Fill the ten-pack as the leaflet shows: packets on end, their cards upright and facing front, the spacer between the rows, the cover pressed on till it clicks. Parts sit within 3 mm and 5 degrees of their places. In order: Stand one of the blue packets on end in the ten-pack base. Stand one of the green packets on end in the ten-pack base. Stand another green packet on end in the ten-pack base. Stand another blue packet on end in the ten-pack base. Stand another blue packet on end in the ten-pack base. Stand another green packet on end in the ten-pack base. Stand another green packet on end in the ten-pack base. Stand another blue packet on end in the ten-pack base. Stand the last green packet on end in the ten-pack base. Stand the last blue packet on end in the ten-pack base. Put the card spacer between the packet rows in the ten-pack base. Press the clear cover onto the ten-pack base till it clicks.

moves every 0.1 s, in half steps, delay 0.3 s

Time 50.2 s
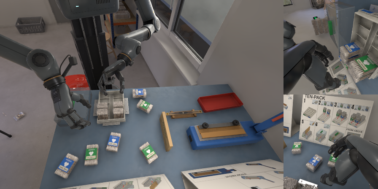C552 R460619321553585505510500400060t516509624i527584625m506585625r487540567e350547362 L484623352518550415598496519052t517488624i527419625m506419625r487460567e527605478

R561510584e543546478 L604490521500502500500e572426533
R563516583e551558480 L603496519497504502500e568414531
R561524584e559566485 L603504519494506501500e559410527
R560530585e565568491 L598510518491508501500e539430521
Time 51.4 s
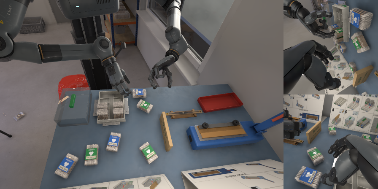C552 R496636371553585505509500400060t516508624i527584625m506585625r487540567e386584359 L533621361513543411599498513052t517488624i527419625m506419625r487460567e550579492

L500500500
R500500500
hold
R500502500
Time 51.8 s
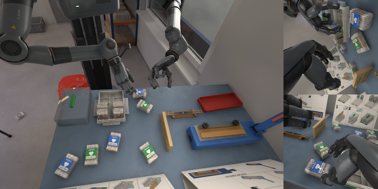C552 R498638375553585505509500400060t516508624i527584625m506585625r487540567e390587361 L533621361513543411599498513052t517488624i527419625m506419625r487460567e550579492

R502510499
R504520500
R509530499
R511538498e510510505
R509540499e511510507
R508536502e510510508
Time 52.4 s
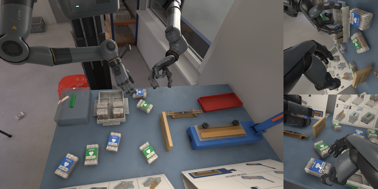C552 R499641375553585505509500400060t516508624i527584625m506585625r487540567e390588362 L533621361513543411599498513052t517488624i527419625m506419625r487460567e550579492

R506528501
R504518500
hold
R500502500502498499500
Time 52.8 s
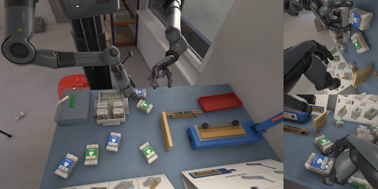C552 R501650375553585505509500400060t516508624i527584625m506585625r487540567e393591364 L533621361513543411599498513052t517488624i527419625m506419625r487460567e550579492

Rt501503500i500497500m500497500
R498500501500500500500t501506500i500495500m500495500
Rm500495500
Rt500505500i500495500m500495500
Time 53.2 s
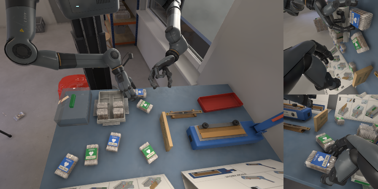C552 R502652375553584506510500400060t516508624i527584625m506585625r487540567e393591364 L533621361513543411599498513052t517488624i527419625m506419625r487460567e550579492

Rt500504500i500495500m500495500
Rt500504500i500495500m500495500
Rt500499500i500499500m500499500
Rt500506499i500498499m500498499r500500499
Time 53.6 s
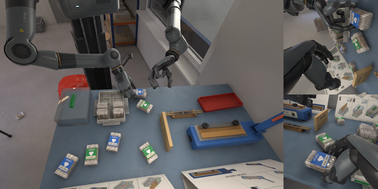C552 R502652375553584506510500400047t517515624i526578625m506578625r487540567e393591364 L533621361513543411599498513052t517488624i527419625m506419625r487460567e550579492

Rt501513498i500495499m500495498r500500497
Rt501517497i499493499m500493498
R500498500t501515498r500500497
R497490499t501516498i499491499m500491498r500500497
R494480499r500500497
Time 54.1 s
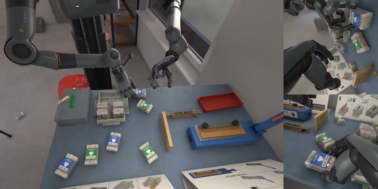C552 R502652375553584506510500400044t517516623i526577624m506576624r487540565e393591364 L533621361513543411599498513052t517488624i527419625m506419625r487460567e550579492

R492468498r500500497
R487456498498496501500e488480484
R483454496493490504500m500492498r500501497e484470477
R481456495490484506500e481466477
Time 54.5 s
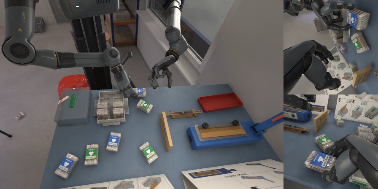C552 R501649375553584506510500400043t517516624i526576624m506576624r487540561e392590364 L533621361513543411599498513052t517488624i527419625m506419625r487460567e550579492

R479464492489478509500e478462476
R477470489486474511500r500501499e475456475
R475474490482470513500e476454477
R476478491480470513500e479456480
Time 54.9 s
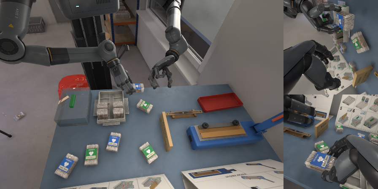C552 R496638373549587506521494402043t517516624i526576625m506576624r487541558e387582358 L533621361513543411599498513052t517488624i527419625m506419625r487460567e550579492

R478480490480472513500
R476482491478472514500
R476484491477474512500
R479484492477474512500
